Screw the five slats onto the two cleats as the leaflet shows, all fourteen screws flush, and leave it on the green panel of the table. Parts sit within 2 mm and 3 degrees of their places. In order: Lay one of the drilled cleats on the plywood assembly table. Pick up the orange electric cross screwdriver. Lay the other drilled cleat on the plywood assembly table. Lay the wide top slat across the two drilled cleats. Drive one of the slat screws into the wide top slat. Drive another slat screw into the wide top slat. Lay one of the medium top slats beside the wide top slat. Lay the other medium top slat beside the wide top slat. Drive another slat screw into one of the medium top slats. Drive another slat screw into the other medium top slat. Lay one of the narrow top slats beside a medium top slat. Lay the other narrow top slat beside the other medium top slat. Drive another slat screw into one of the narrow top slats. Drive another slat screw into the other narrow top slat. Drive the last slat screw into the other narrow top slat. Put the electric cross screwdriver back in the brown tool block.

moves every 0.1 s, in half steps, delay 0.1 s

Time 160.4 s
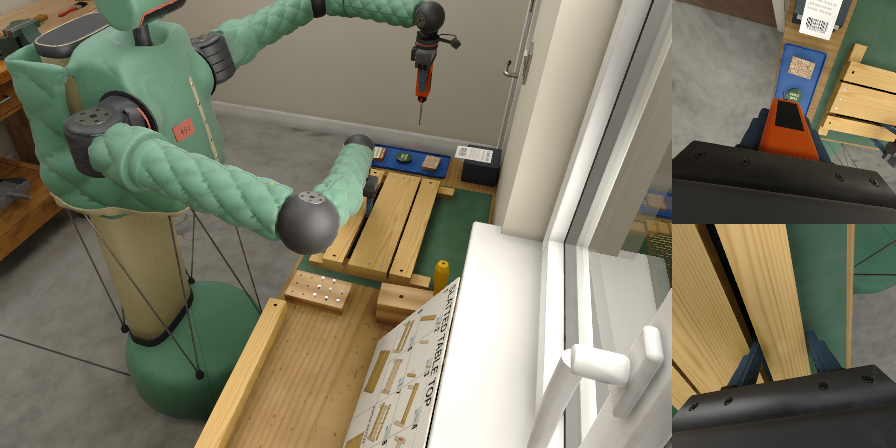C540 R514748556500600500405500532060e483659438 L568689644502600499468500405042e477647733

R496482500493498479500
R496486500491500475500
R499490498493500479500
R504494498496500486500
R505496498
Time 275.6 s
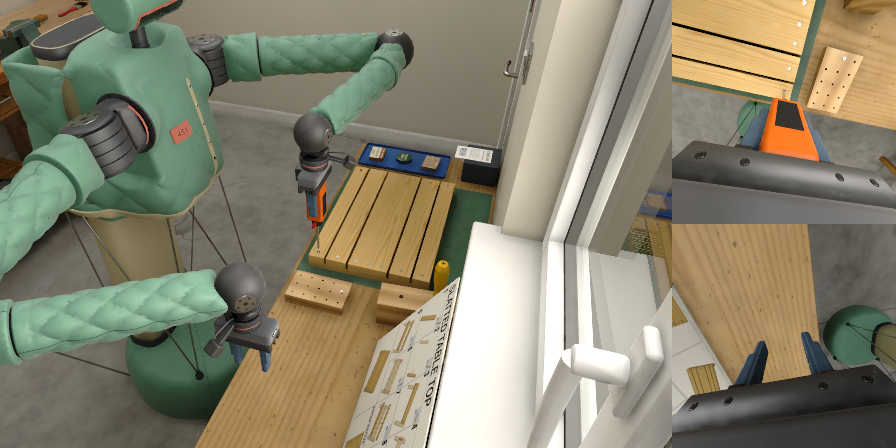C540 R457724407500600500405500531048e336656373 L486709511502600499468500405042e538651626

L499514503
hold
L499516503
hold
hold
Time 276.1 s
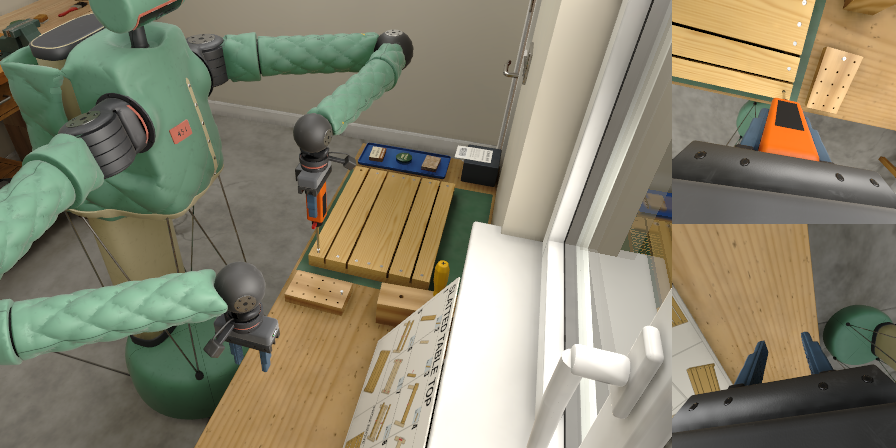C540 R457724407500600500405500531048e336656373 L486709511502600499468500405042e538651626

hold
L499516503
hold
hold
hold
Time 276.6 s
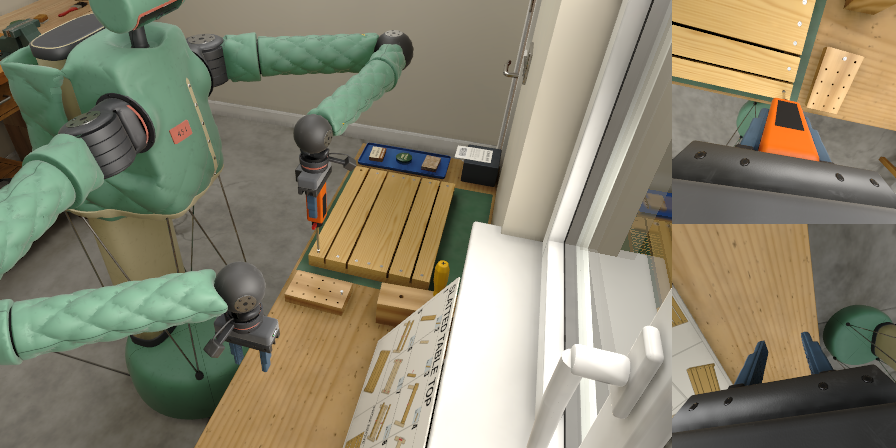C540 R457724407500600500405500531048e336656373 L486709511502600499469500405042e538651625

L497514503
L497514503
L499516503
hold
hold
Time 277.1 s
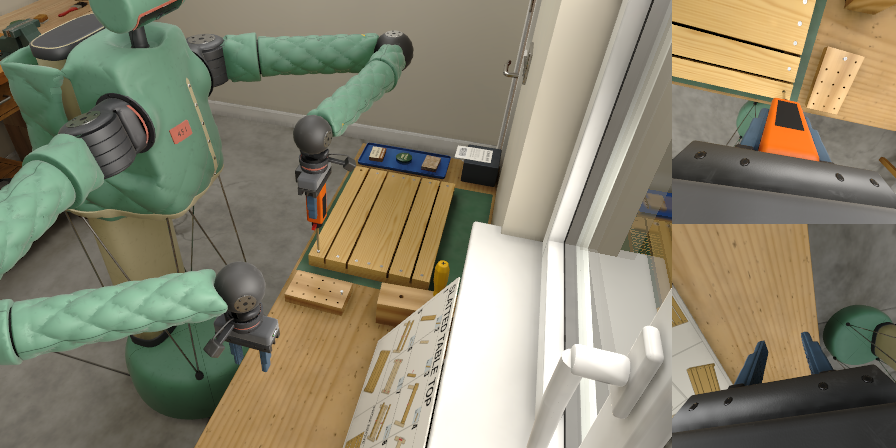C540 R457724407500600500405500531048e336656373 L486710511502600500469500405042e538652625

hold
L498514505
L498516505
hold
hold
